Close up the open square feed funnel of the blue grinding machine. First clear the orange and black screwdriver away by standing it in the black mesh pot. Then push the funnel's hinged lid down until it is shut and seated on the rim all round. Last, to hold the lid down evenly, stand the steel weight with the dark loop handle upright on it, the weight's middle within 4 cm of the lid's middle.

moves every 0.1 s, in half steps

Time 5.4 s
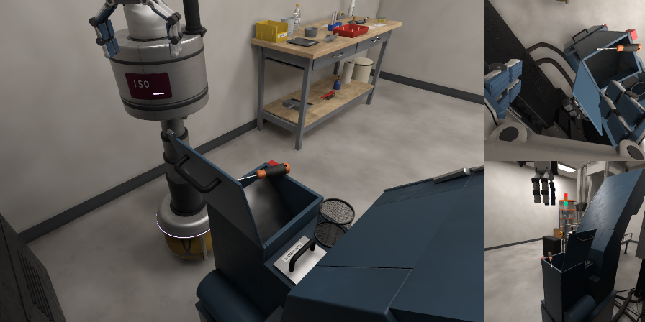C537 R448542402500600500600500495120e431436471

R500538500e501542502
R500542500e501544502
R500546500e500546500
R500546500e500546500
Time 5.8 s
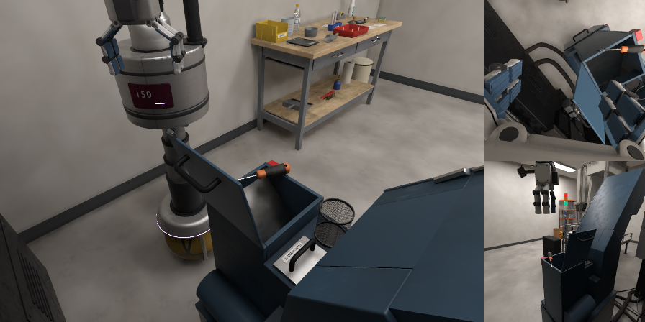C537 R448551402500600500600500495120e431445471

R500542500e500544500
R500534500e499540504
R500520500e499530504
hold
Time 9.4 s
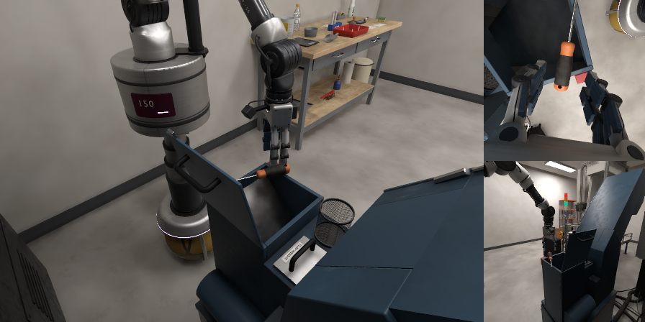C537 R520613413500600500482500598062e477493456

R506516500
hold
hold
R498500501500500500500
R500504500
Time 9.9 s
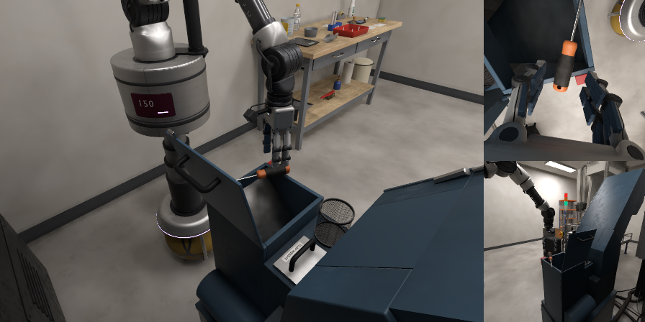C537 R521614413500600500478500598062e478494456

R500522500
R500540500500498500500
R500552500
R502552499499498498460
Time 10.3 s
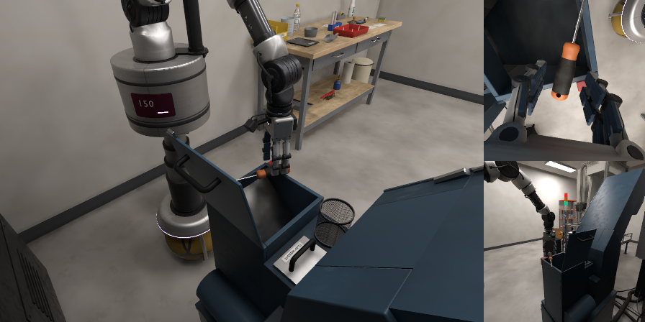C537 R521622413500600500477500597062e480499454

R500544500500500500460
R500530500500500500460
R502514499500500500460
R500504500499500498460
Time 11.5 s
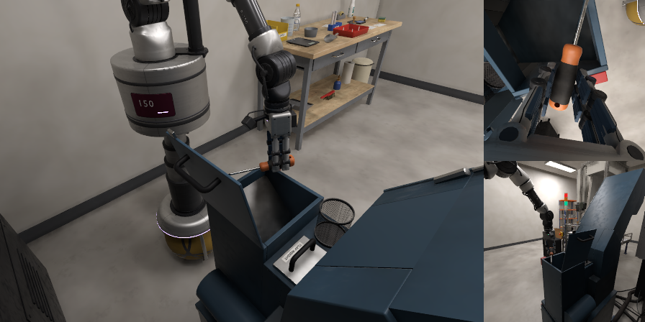C537 R523617410509599491489510599032e478495455

R538436449484528479500
R543442443484528477500
R544446441485528475500
R542448441485528473500
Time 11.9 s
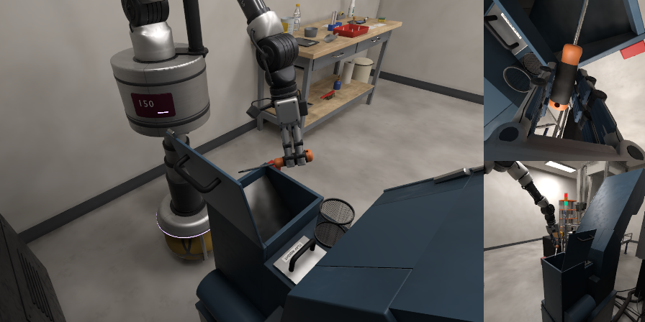C537 R532605399522595478512520597032e475489457

R542454439487528473500
R544458441487526473500
R544462441488526472500
R544464441488526470500
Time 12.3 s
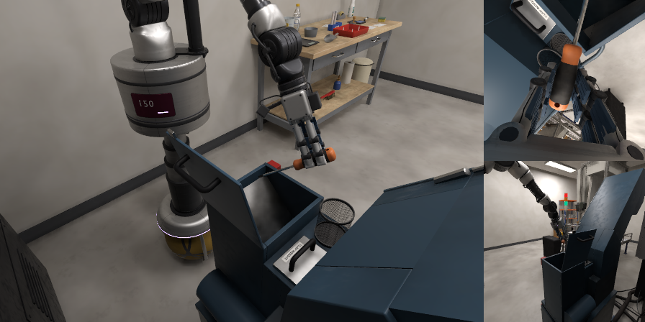C537 R541596386535587464535524591032e475489456

R542466441488524470500
R542464441490522470500
R544466441489522468500
R544470441491522467500
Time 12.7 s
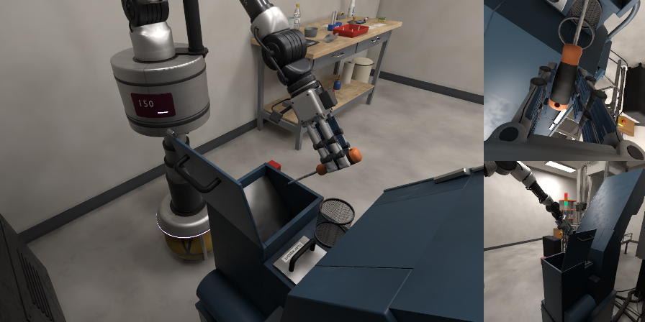C537 R550590374546575452554520582032e475493454

R543476443491522467500
R543476443493520467500
R541478444493520465500
R541478444493518465500
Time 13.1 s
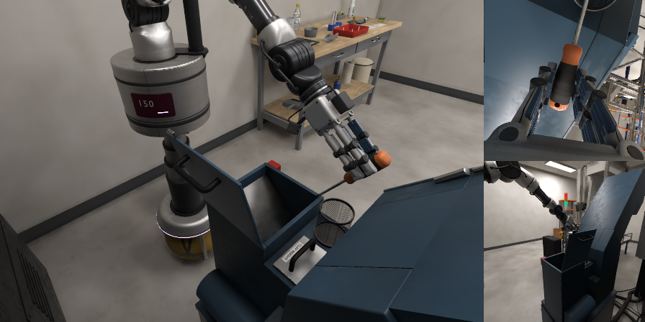C537 R559585362554560441569509572032e477500451

R535482451494514469500
R527486462495510474500
R515492479498506484500
hold
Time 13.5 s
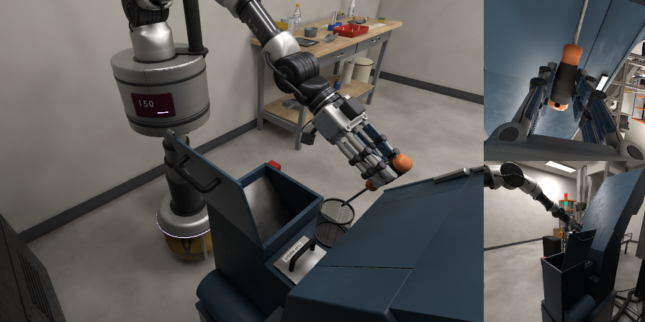C537 R564582355558550436574500567032e479508449

hold
hold
R495528505
R489560511501500502500
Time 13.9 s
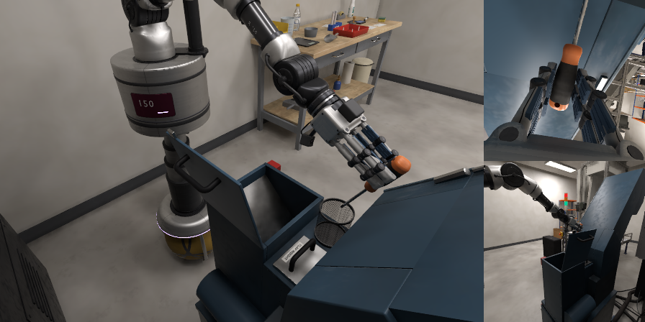C537 R563586356558550436574500567032e479509449

R482590517
R480594520502500501500
R480590520503500503500
R484578517
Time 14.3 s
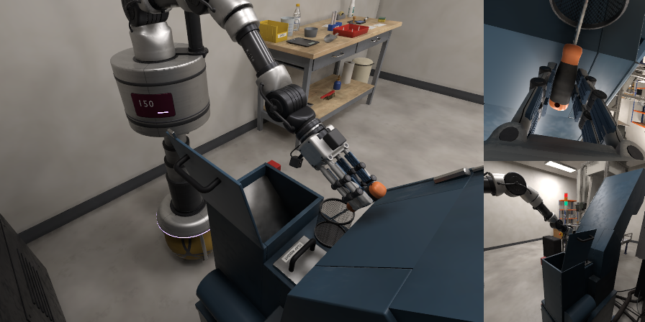C537 R559604360558551436574500567032e480517447

R489556513
R492538508500500500520
R497516505
hold
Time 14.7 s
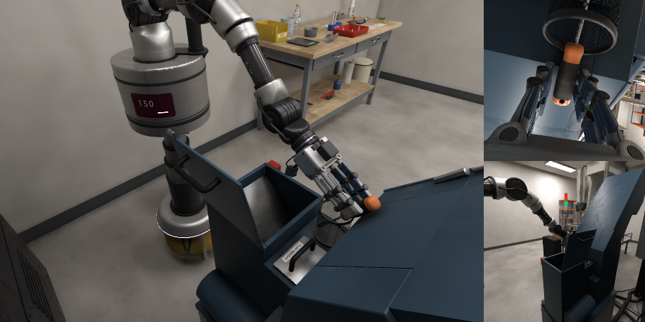C537 R558611361558551436574500567042e481522447

R500500500
hold
hold
hold
hold
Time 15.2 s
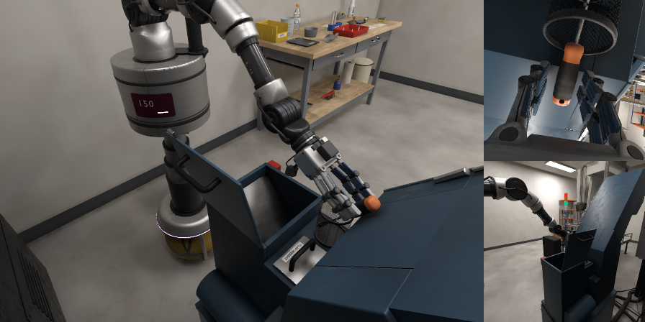C537 R558611361558551436574500567052e481522447

R483478515508500506508
R464456528513500511500
R445430527514502515500
R430430518513504517500
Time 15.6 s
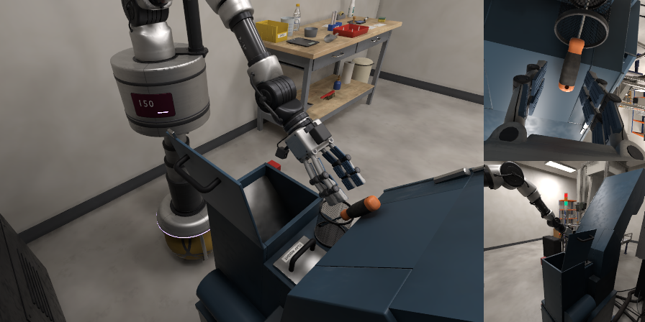C537 R550601366553560440575501567060e478508448

R423424498511504518500
R416428487510504516500
R412426480508506514500
R410424480508506516500
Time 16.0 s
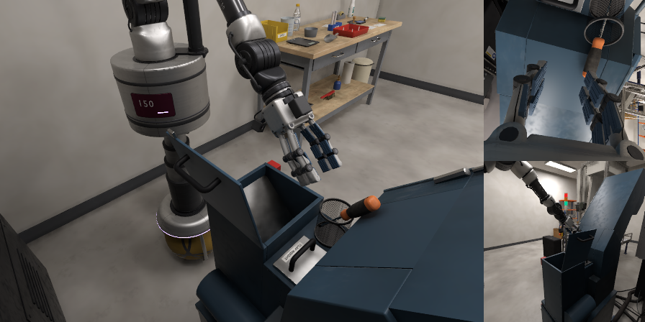C537 R533586364544569443577505564060e469490450

R412424480508506516500
R411426478510506514473
R410436480513506509500
R411444484518504504500
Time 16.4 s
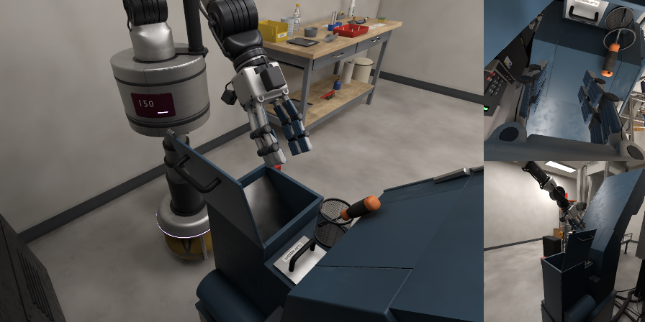C537 R515572360536577447579506562053e458478453

R411458491524504496500
R414468494529502486500
R418478495532500481500
R420480494531498477500
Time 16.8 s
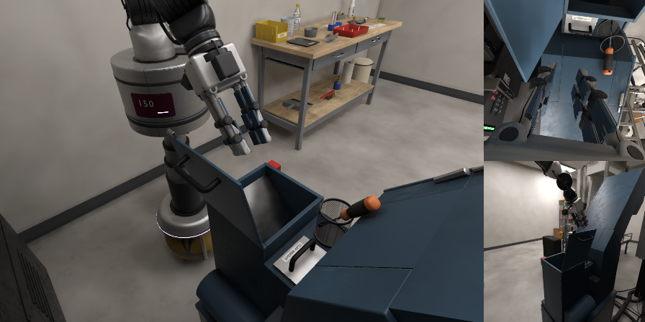C537 R498566359543582463579486560033e446473451

R422482496531496477500
R423482498533494477500
R425480497533492477500
R424482495531490475500
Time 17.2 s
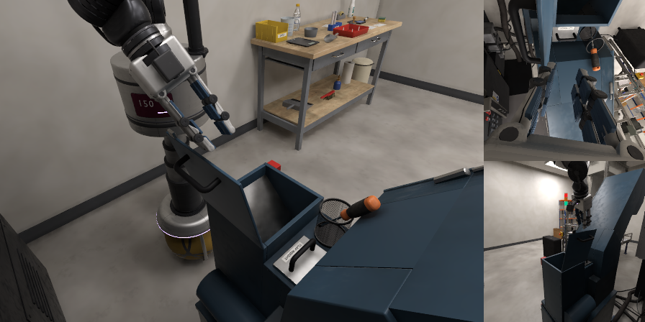C537 R482562359557580483572461557033e434476445

R426488495528488474500
R430496492528490474500
R435520482526492474500
R446548475524494475500
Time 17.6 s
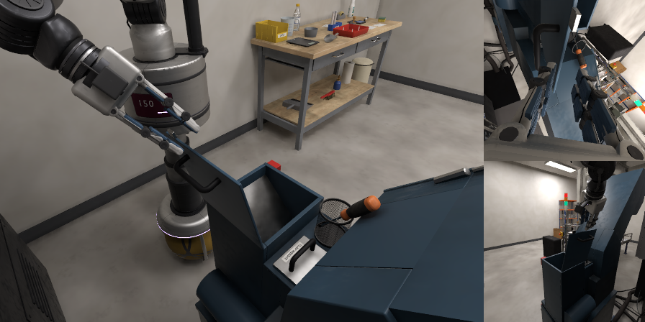C537 R468562356572570501559438552033e423489435

R460576473522496475500
R481586476518500481500
R507582486511500487500
R528564497506500492474
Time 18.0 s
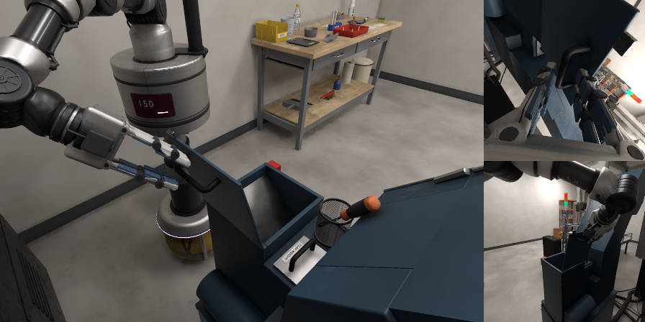C537 R466578352579560510550426545033e418514425

R534542503
R528526503
R515512502
hold
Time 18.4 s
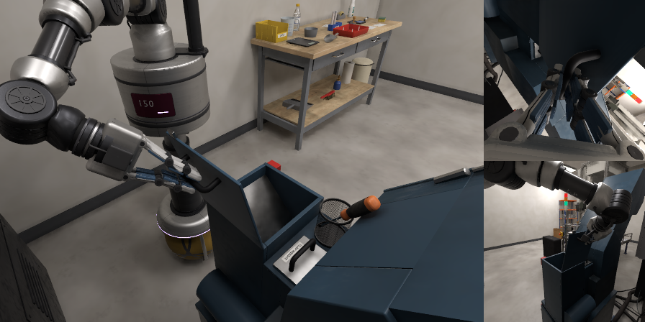C537 R471583353580559510550426545012e420519424

hold
hold
hold
R521492517496498507504
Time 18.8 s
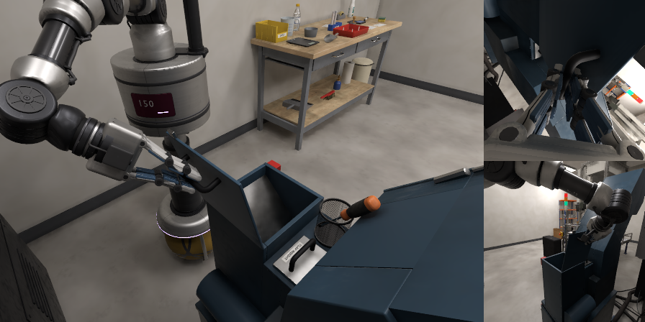C537 R471583353580560510550426545012e420518424

R543482536493494514500
R569476558493490520500
R581480570492488525500
R586492575493488527500
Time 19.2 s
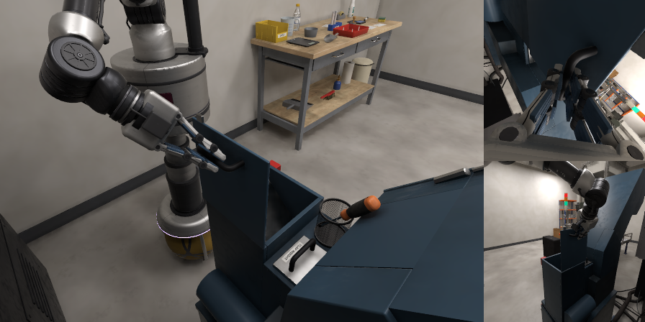C537 R483578364569572509558437552012e429499430

R583502573493488527500
R583516573495488528500
R583526573495490528500
R579538570495490528500
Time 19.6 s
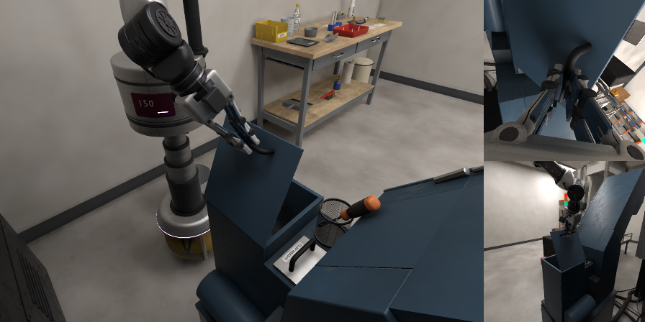C537 R500580379553584508566452558012e442485440

R575548565495490528500
R570558560495492528500
R565566557495494528490
R559576553494494531504
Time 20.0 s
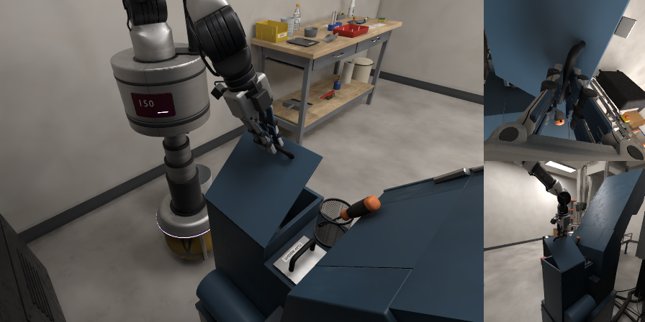C537 R515590392535593506571469563012e456484446

R554584548496494530500
R544588540495494528500
R538592533495496528500
R530594527495498528500
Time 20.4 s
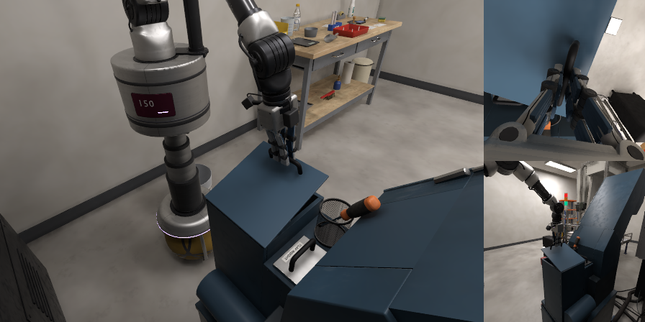C537 R525608401515599503574487566012e471494450

R522592521495498526500
R514578513495498520500
R506560507498500515500
R501540502500500508500
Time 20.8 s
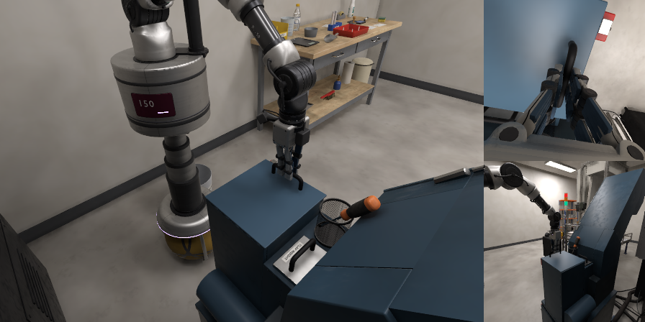C537 R529621404501600500574499567012e481508451

R498524501501500504518
R498524501
R499516498501500502500
hold
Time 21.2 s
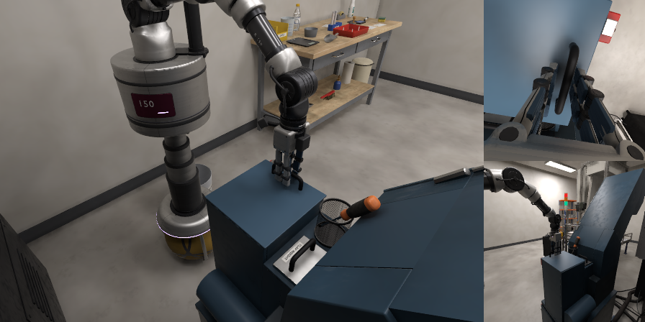C537 R528625404500600500574500567030e482512451

hold
hold
hold
hold
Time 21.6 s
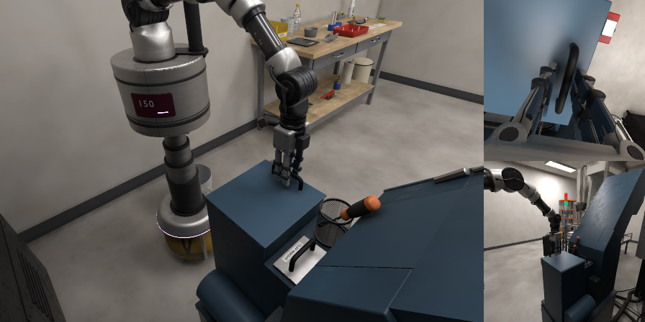C537 R528625404500600500574500567030e482511451

hold
R501474498497490497510
R500450494495480495500
R500436485492472494500
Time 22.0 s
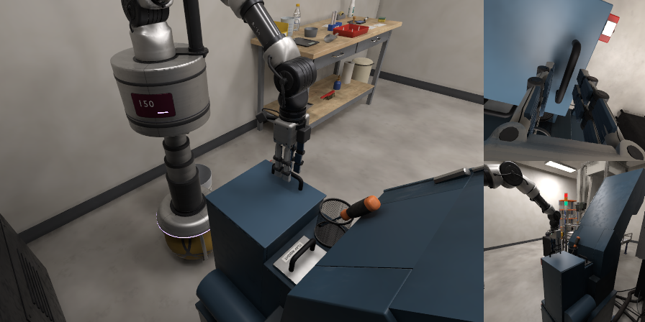C537 R528618403502600498568500573040e481507452

R497448480490468494494
R498468469490464492500
R499486463488464495500
R498496459488464495500
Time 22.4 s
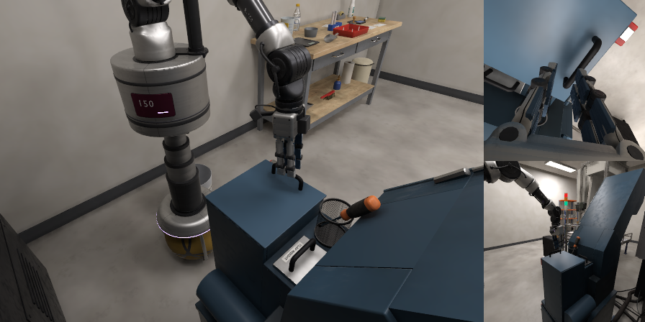C537 R528612396508599491548504588031e478500451

R499498457486466495500
R497502457486466495500
R497500457485466498500
R498500459485466498500
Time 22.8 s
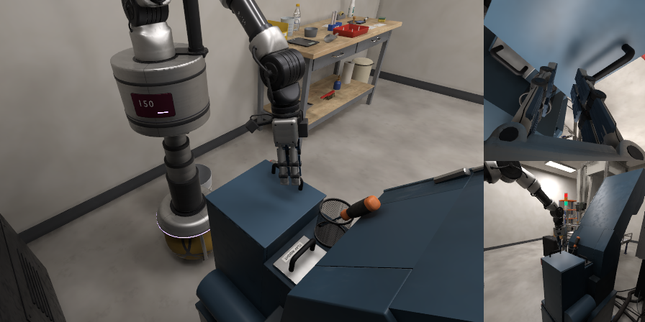C537 R528612388514598484525512596031e475501449

R499500459483466498500
R498500459484466500500
R498500459482466501500
R497500457482468501500
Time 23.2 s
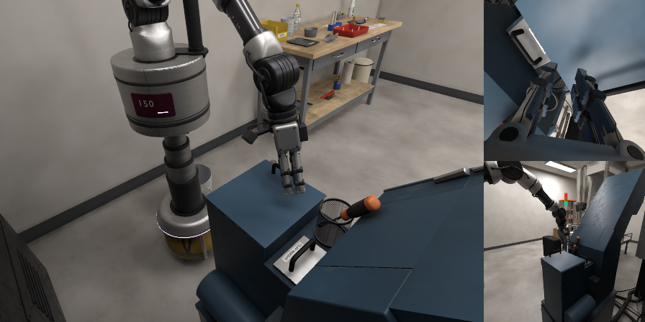C537 R527612379519595476501524597031e474503447

R497500457482468503500
R499498457482468503500
R499500459482468503500
R498500459480468503500
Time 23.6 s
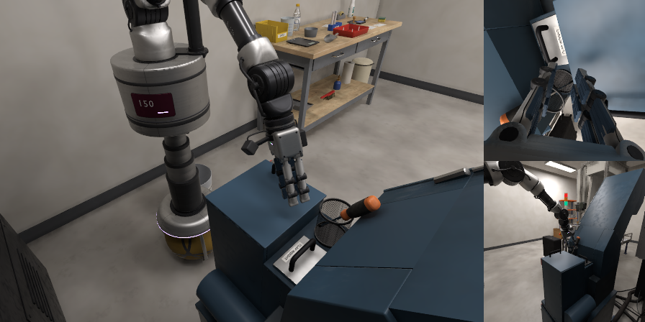C537 R527612371523592469479536591031e472505444

R496500460479468506500
R498506459479468506500
R498516461479470506500
R498530461479470508500
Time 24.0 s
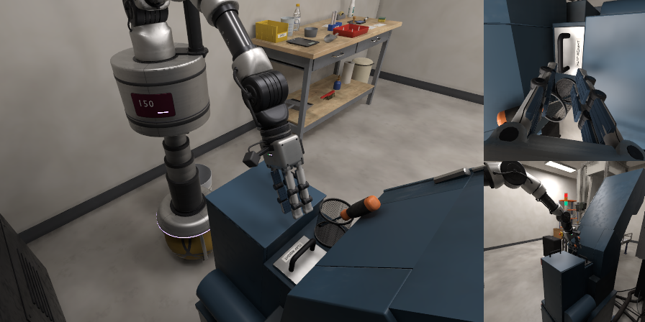C537 R526614362527588462458547578031e471509442

R497536464479472508500
R498536468483476507500
R500530475485482506500
R500518485490490503500
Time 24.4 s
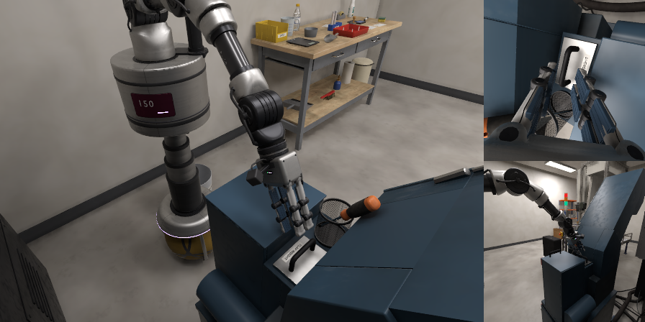C537 R526621356529585456444552564031e470517439

R499506496496496501500
R498500501
hold
R502504499
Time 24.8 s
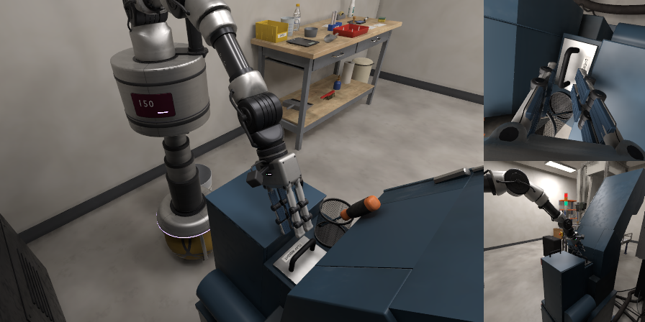C537 R526621356529585456443553563031e470518439

R510520489
R515540479
R520556472
R521554472500500500469
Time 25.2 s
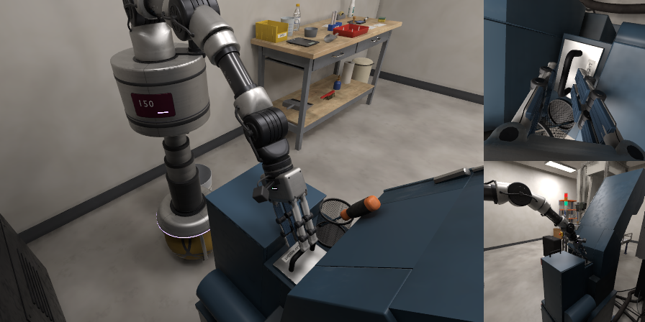C537 R529630352529585456443552563031e471530438

R517542477
R510528485
R504516493
R501506498
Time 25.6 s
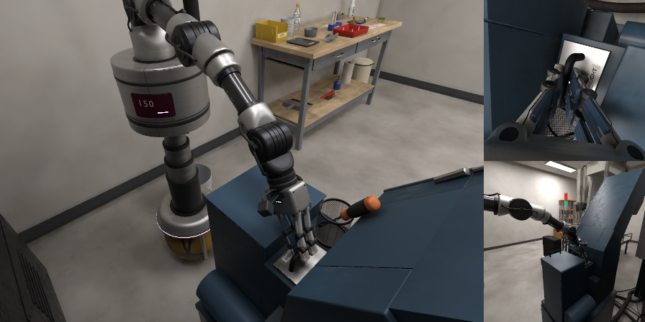C537 R531635349529585456443552564011e470546439

hold
hold
hold
hold
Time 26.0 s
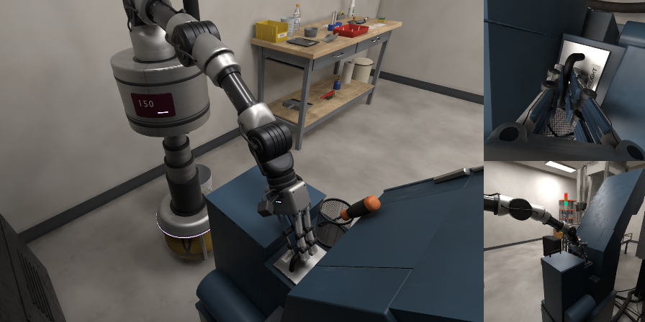C537 R531635349529585456443552564011e470546439

R500472500
R500440500
R501404498
R497386505
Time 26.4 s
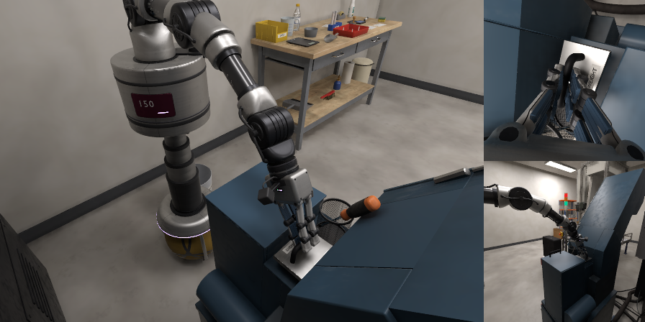C537 R530624349529585456443552563011e471534438

R485396521
R470414537
R454444562
R447468580
